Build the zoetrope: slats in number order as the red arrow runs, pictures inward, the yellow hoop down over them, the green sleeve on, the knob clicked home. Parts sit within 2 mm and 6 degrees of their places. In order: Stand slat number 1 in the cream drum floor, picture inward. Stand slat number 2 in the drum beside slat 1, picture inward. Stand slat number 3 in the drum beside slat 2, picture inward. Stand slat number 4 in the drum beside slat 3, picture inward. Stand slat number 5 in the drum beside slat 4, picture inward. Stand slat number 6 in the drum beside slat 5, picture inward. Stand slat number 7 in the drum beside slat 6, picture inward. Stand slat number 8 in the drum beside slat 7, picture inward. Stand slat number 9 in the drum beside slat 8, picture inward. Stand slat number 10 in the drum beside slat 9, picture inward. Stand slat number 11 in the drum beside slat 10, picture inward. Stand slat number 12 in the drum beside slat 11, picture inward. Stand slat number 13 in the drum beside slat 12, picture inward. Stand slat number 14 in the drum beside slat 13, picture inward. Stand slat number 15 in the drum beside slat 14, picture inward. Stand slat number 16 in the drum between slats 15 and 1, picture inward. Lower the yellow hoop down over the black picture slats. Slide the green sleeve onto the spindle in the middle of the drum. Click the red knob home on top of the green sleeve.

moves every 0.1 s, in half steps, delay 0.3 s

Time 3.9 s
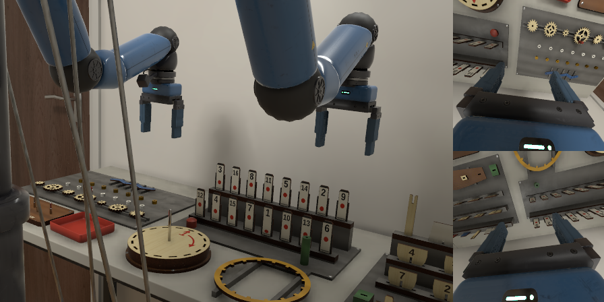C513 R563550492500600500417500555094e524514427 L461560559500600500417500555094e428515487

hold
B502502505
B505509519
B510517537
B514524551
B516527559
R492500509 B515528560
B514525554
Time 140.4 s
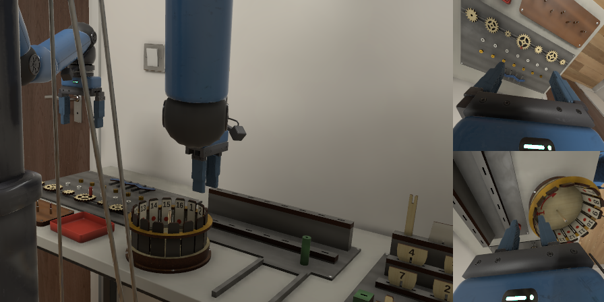C513 R497579508500600501446501416040e491526428 L405560575500600500405500530094e394515497

R618514456
R617530457
R612546459
R596554466
R577552473499500497500
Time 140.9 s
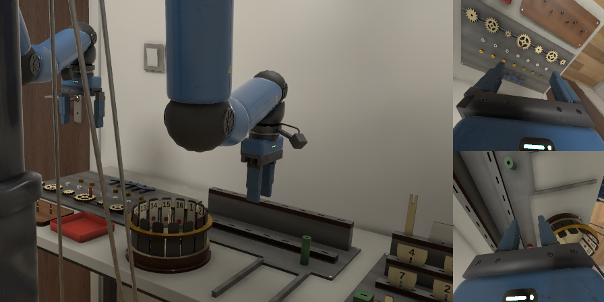C513 R531583495499600501446500416040e492526425 L405560575500600500405500530094e394515497

R552540481
R531526490
R515514496
hold
hold
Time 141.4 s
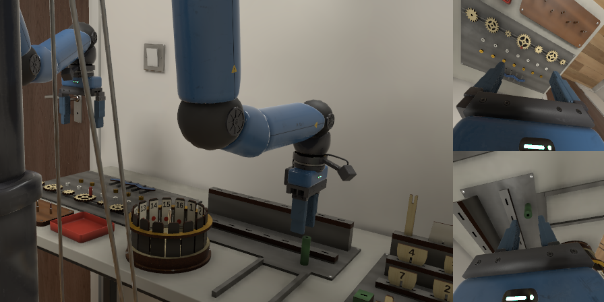C513 R547594489499600500446500416040e496526428 L405560575500600500405500530094e394515497

hold
hold
hold
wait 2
R501506498
R502514496
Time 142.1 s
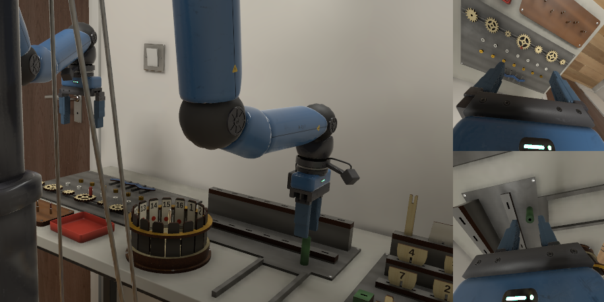C513 R547594489500600500446500416040e497526428 L405560575500600500405500530094e394515497

R502526495
R502536495
R502532496
R501522498500500500460
hold
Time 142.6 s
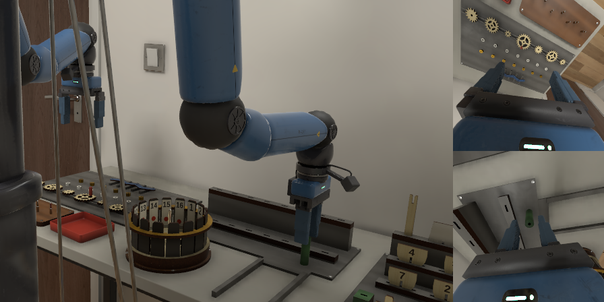C513 R547600488500600500446500416040e497526428 L405560575500600500405500530094e394515497

R500502500
hold
hold
hold
hold
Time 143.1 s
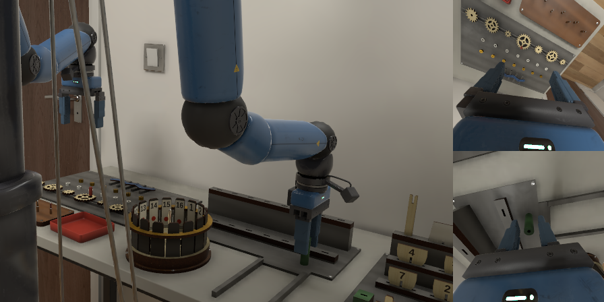C513 R548603488500600500446500416025e497526429 L405560575500600500405500530094e394515497

hold
R500498500
R500490500
R496480500
R482462501
R464444502
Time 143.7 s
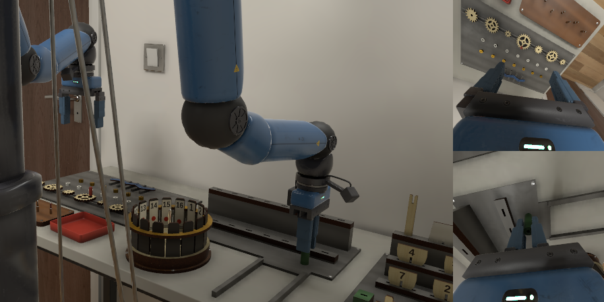C513 R548602488500600500446500416017e497526429 L405560575500600500405500530094e394515497

R441426505
R421412507
R398410508
R384418510
R380436510
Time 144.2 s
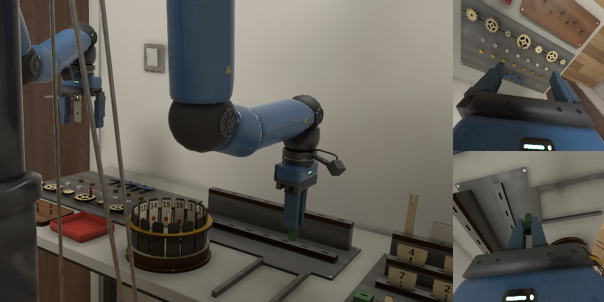C513 R535585490501600500446501416017e491526422 L405560575500600500405500530094e394515497

R378454510
R377474512
R380492510
R385510508
R394522508
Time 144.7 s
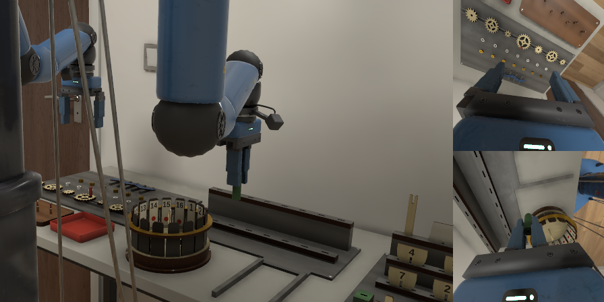C513 R503569492501600500446501416017e489526415 L405560575500600500405500530094e394515497

R415528509
R436530507
R462526503
R482520501
R493512501
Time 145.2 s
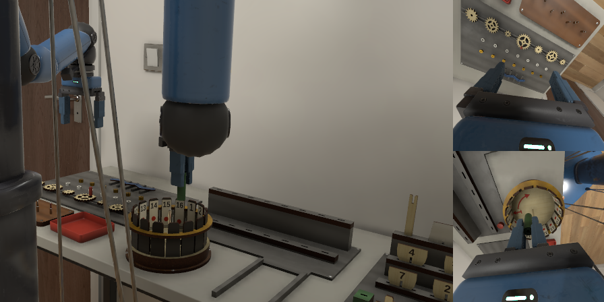C513 R478575494501600500446500416017e491526417 L405560575500600500405500530094e394515497

R497506501
hold
hold
hold
R500502500
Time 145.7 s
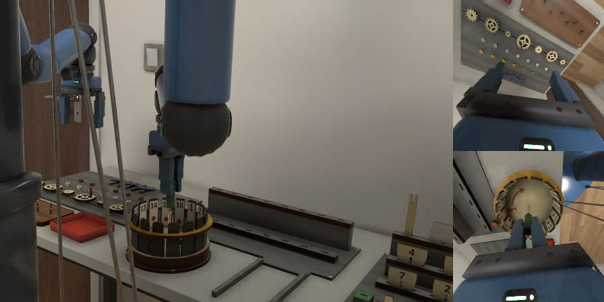C513 R475578495500600500446500416017e491526417 L405560575500600500405500530094e394515497

R498504499
R499506497
R501508498
R500510500
R500510500
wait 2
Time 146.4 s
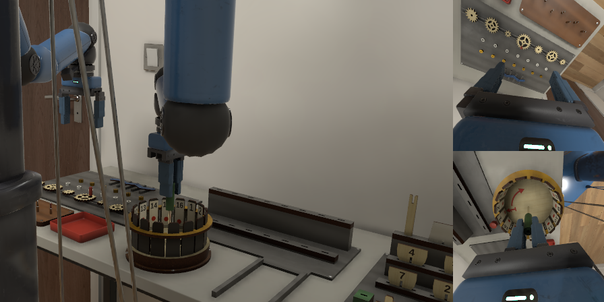C513 R475579495500600500446500416017e491526417 L405560575500600500405500530094e394515497

R500500500
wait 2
R500508500
R500520500
R500540500
R500558500
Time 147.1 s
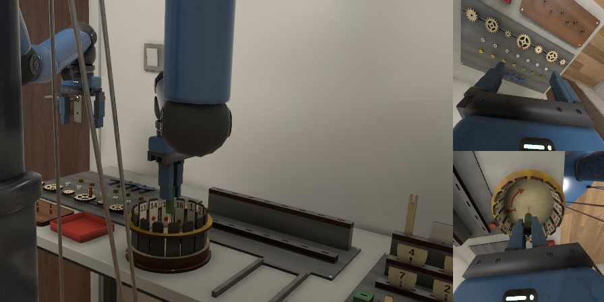C513 R475581495500600500446500416017e491526417 L405560575500600500405500530094e394515497

R500560500
R500550500
R500532500
R500514500
R500504500
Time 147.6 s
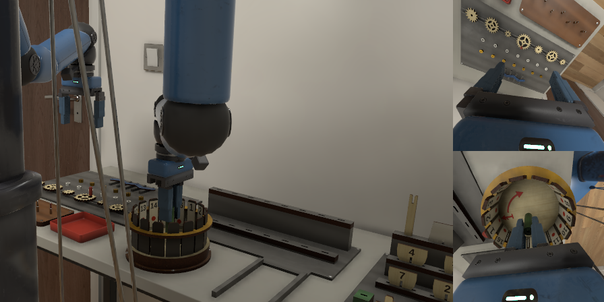C513 R475596495500600500446500416017e491526417 L405560575500600500405500530094e394515497

hold
hold
R500502500500500500513
hold
hold
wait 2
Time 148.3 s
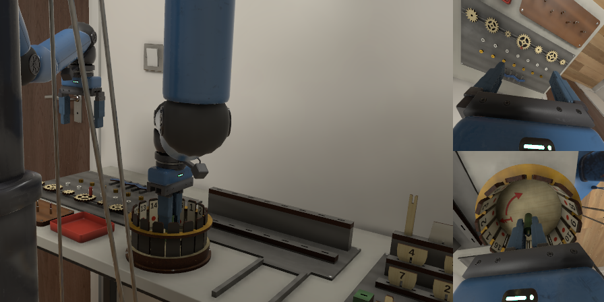C513 R475597495500600500446500416017e491526417 L405560575500600500405500530094e394515497

hold
R501496498
R501490498
R500480500
R500464500
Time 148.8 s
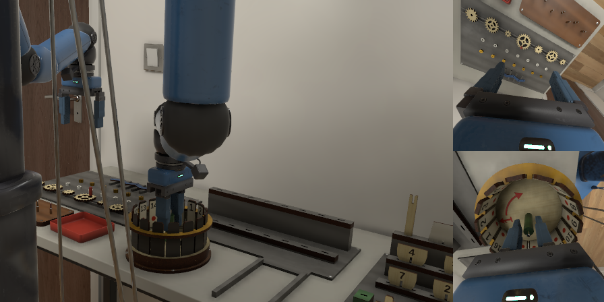C513 R475597495500600500446500416030e491526417 L405560575500600500405500530094e394515497

R500448500500504500516
R500442504500516500500
R502444510500530500500
R506456527500550500500
R510472546497568501500
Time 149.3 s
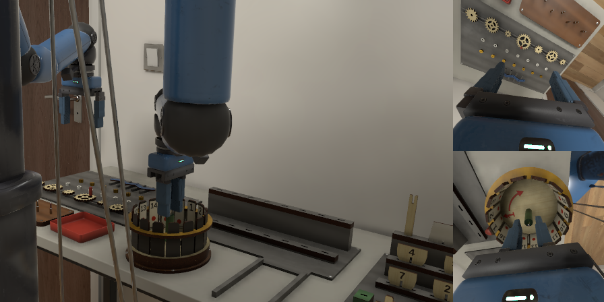C513 R475586495500600501441501419030e491526417 L405560575500600500405500530094e394515497

R515490566497584501500
R519506581500594500500
R522526590500598500500
R523544593500598500500
R520560583500588500500
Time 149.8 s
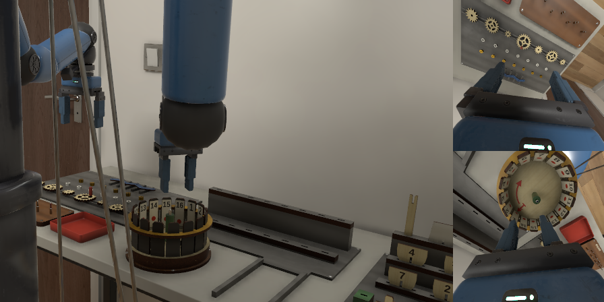C513 R478580509500600500403500474046e489526430 L405559575500600500405500530094e394515497

R518574569501574498500
R513572549503552499500
R508562532502534501500
R503544514502518501500
R501526503
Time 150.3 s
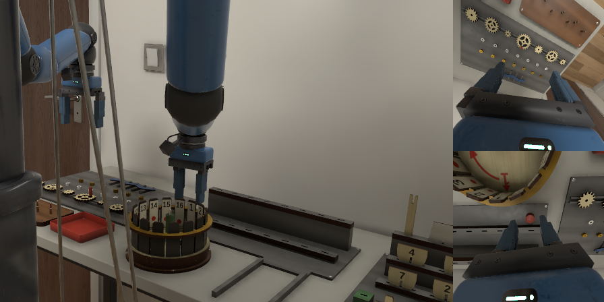C513 R484599531500600499413500550046e488520453 L405560575500600500405500530094e394515497

R500512500
hold
hold
R499504497
R501512498
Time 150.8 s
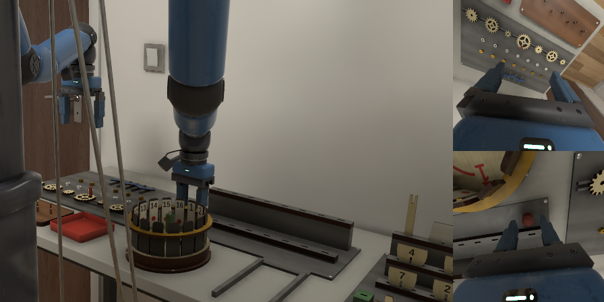C513 R484604532500600500416500554046e488519457 L405560575500600500405500530094e394515497

R501522498
R503528499
R503524499
R500516500500500500460
R500508500500500500460
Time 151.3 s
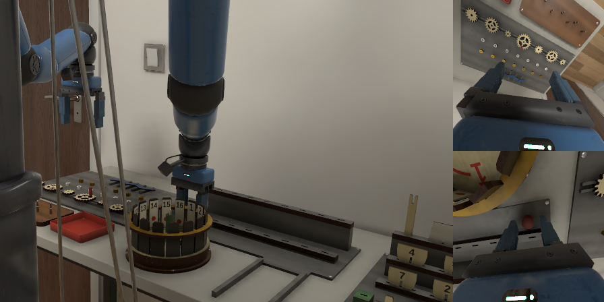C513 R484608532500600500416500554046e488518459 L405560575500600500405500530094e394515497

R501502498500500500460
R501498498500500500460
R501498498500500500472
hold
hold
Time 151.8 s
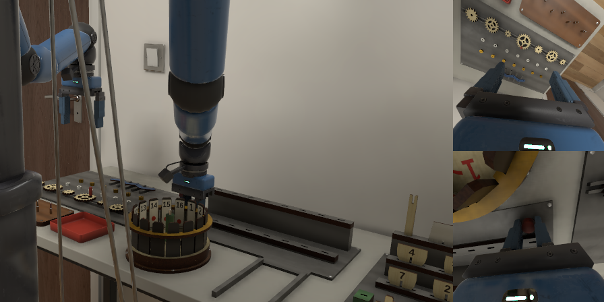C513 R484611532500600500416500554025e488517460 L405560575500600500405500530094e394515497

R498492499
R498480499
R500464500
R501448498
R497428488
R493416475
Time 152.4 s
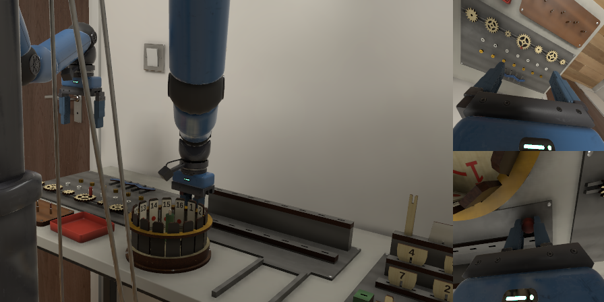C513 R484606532500600500416500554025e488519457 L405560575500600500405500530094e394515497

R489416456
R483424434
R477440413
R474460399
R474484399
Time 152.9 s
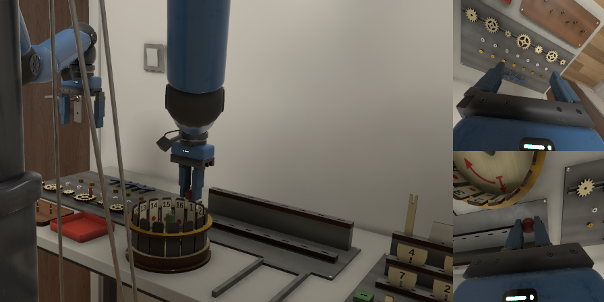C513 R482585523500600500416500554025e489524443 L405560575500600500405500530094e394515497

R478506412
R482518431
R487522451
R492520473
R496516489
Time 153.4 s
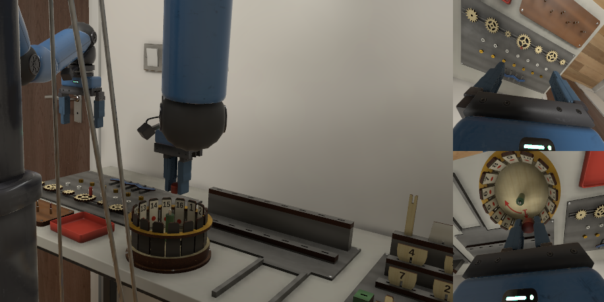C513 R476581500500600500416500554025e490526420 L405559575500600500405500530094e394515497

R499510497
hold
hold
R500500500
hold
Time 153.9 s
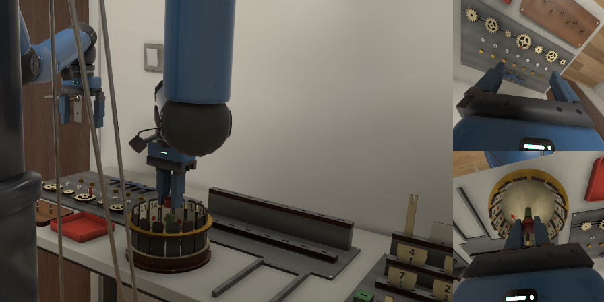C513 R475585495500600500416500554025e491526416 L405560575500600500405500530094e394515497

hold
R500502500
R500504500
R500506500
R500508500
R500510500
R500510500
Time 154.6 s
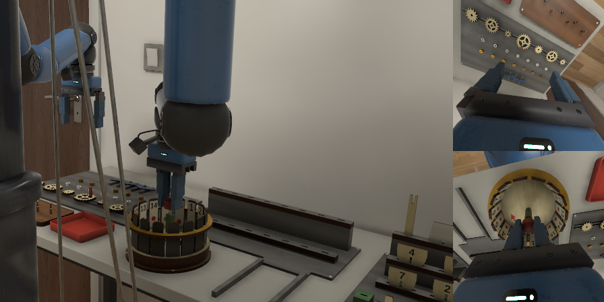C513 R475586495500600500416500554025e491526417 L405560575500600500405500530094e394515497

hold
hold
hold
R500502500
R500508500
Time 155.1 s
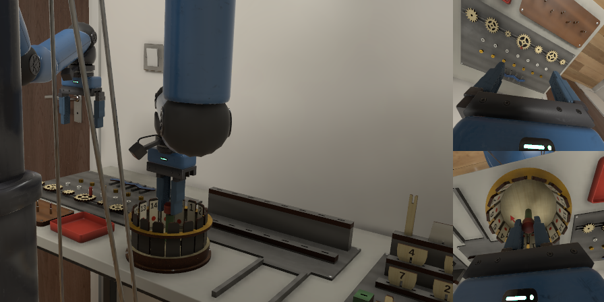C513 R475588495500600500416500554025e491526417 L405560575500600500405500530094e394515497

R500510500
R500510500
R500512500
R500518500
R500520500
R500520500
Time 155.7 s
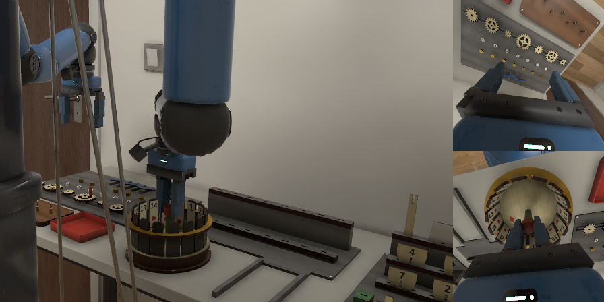C513 R475589495500600500416500554025e491526417 L405559575500600500405500530094e394515497

hold
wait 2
R498508499
R498498499
R498494499
R500492500
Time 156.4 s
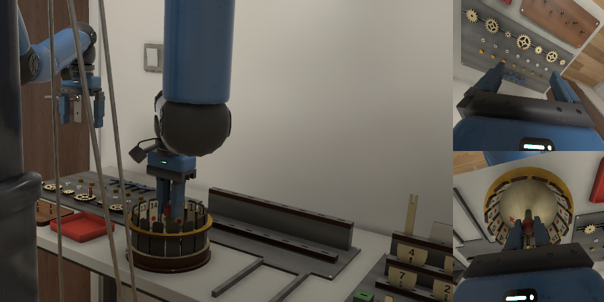C513 R475590495500600500416500554025e491526417 L405559574500600500405500530094e394515497

hold
hold
hold
hold
hold
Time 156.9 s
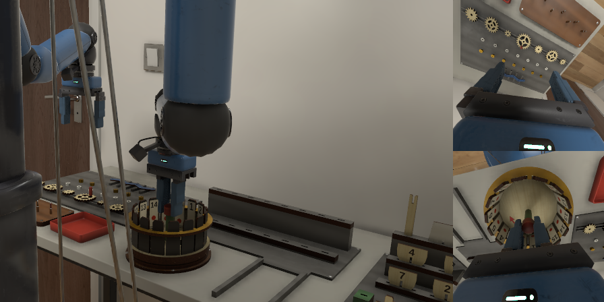C513 R475589495500600500416500554025e491526417 L405560575500600500405500530094e394515497

R500502500
R498504499500500500515
hold
hold
R500500500
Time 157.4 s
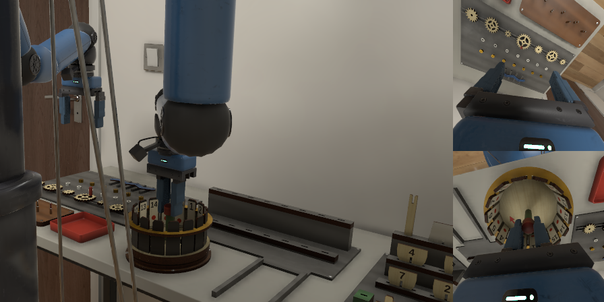C513 R475590495500600500416500554025e491526417 L405560575500600500405500530094e394515497

hold
hold
R501498498
R501490498
R501480498500500500540
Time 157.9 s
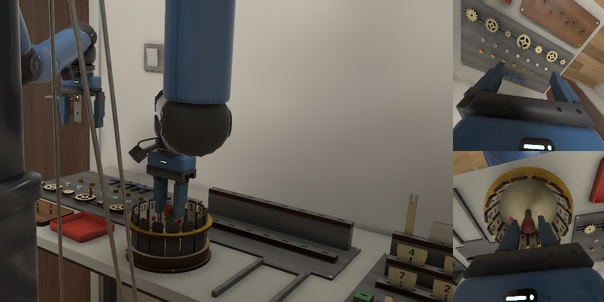C513 R475590495500600500416500554040e491526417 L405560575500600500405500530094e394515497

R504464495500500500540
R513448490500500500540
R530434481500500500540
R549428469500500500536
R567442457
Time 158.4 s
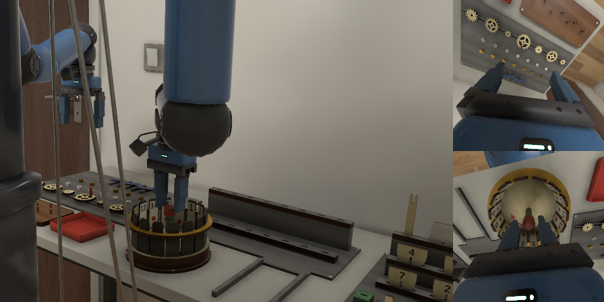C513 R476584494500600500416500554051e491526415 L405560575500600500405500530094e394515497

R577462449
R574486452
R562504459
R543512473499500497500
R526514485
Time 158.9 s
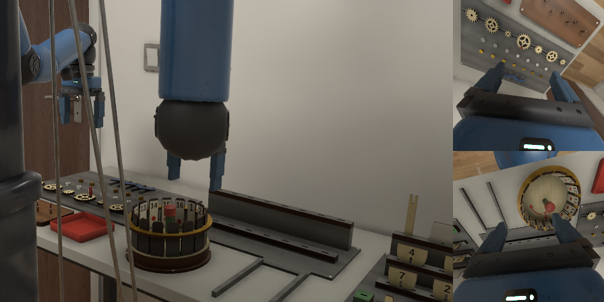C513 R492569484499600501416499554094e489525404 L405560575500600500405500530094e394515497

R512510492
hold
hold
hold
hold
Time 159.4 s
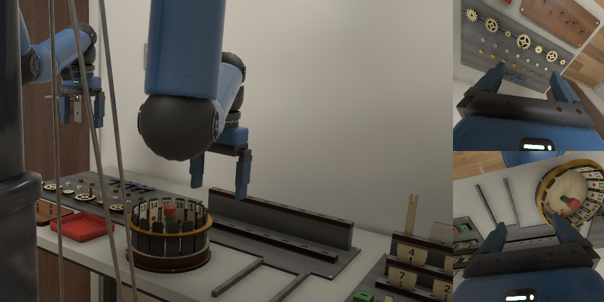C513 R500571478500600500416500554094e487524400 L405560575500600500405500530094e394515497

hold
hold
hold
hold
hold
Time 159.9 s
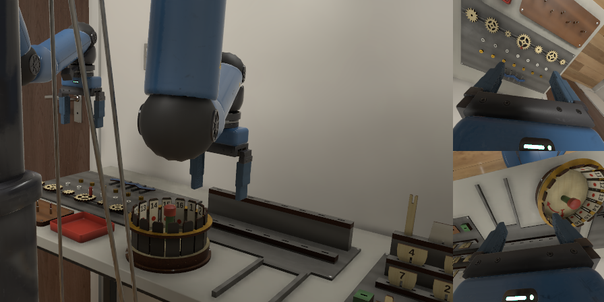C513 R500571478500600500416500554094e487524400 L405560575500600500405500530094e394515497

hold
hold
hold
hold
hold
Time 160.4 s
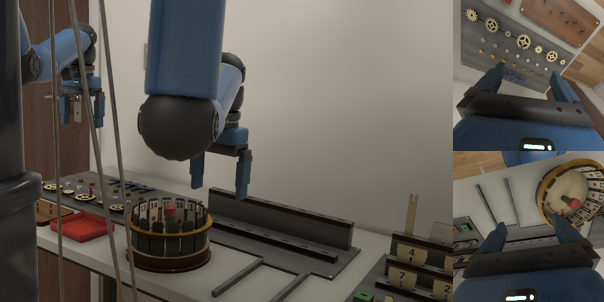C513 R500571478500600500416500554094e487524400 L405560575500600500405500530094e394515497

done
